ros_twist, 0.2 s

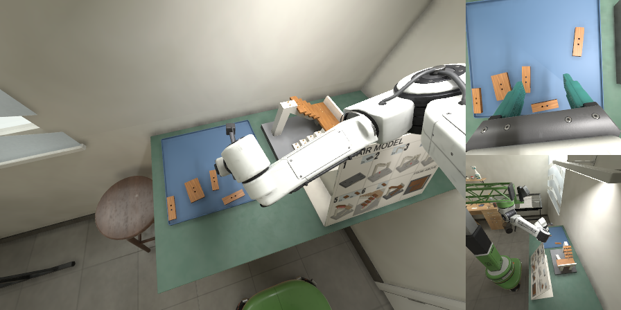R 738 115 127, 41 3 -91, 9 -100 0, 73. Base. Head -17 60. Camera 506 175 612, 48 -15 -87, -29 -96 0

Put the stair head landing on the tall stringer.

twist: {linear: {x: -0.059, y: 0.207, z: -0.074}, angular: {x: 0.00, y: 0.00, z: 0.09}}
gripper: {position: 0.073}
cmd_vel: {linear: {x: 0.000, y: 0.000}, angular: {z: 0.00}}
head: {pan: 0.00, tilt: 0.00}
